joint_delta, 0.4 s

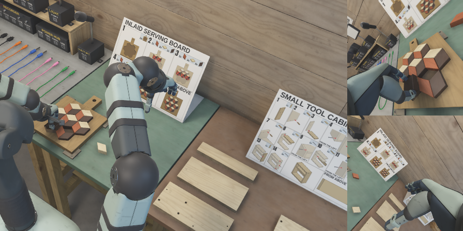R joints 161 4 52 73 66 -42 -23, 503 -61 415, 0 0 -100, 100 0 0, 81, tips 13 -10 103, 18 89 104, 3 90 105, -11 90 102. L joints 150 36 6 126 36 20 2, 461 352 63, 1 -1 -100, -88 -48 0, 15, tips 12 -20 104, 13 -58 105, 5 -38 52, -9 -36 47. Torso joints 687. Base. Camera -133 -423 1145, 61 29 -73, 53 -84 10

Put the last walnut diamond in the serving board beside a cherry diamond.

L486496499493506507518485t501486497i501513497m500500500r500500500 B500500500
